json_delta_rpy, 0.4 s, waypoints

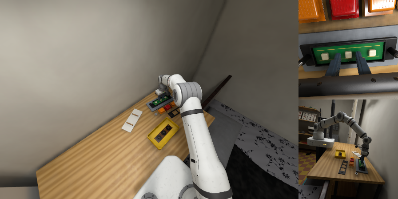R 483 552 930, 0 -1 -100, -98 21 0, 32. Base. Head 45 50. Camera -21 205 1633, 46 45 -77, 71 -71 0

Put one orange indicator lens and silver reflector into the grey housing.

{"arm": {"position": {"x": -18.0, "y": -18.0, "z": 22.3}, "rotation": {"roll": 0.0, "pitch": 0.0, "yaw": 19.1}, "grip": 0.54}, "head": {"pan": -0.6, "tilt": -0.2}}
